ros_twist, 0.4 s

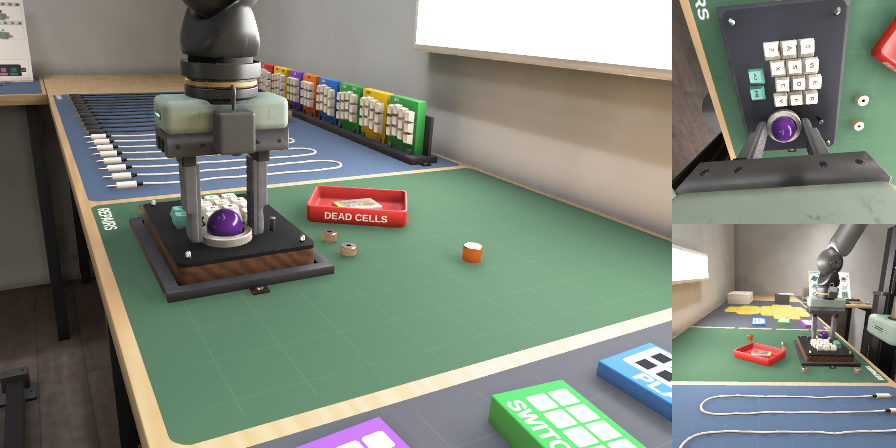R 205 -387 43, 0 0 -100, 2 -100 0, 49. Base. Camera -315 -247 235, 84 -42 -34, -43 -90 3

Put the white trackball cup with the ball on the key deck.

twist: {linear: {x: 0.000, y: -0.001, z: -0.006}, angular: {x: 0.00, y: 0.00, z: 0.00}}
gripper: {position: 0.039}
cmd_vel: {linear: {x: 0.000, y: 0.000}, angular: {z: 0.000}}
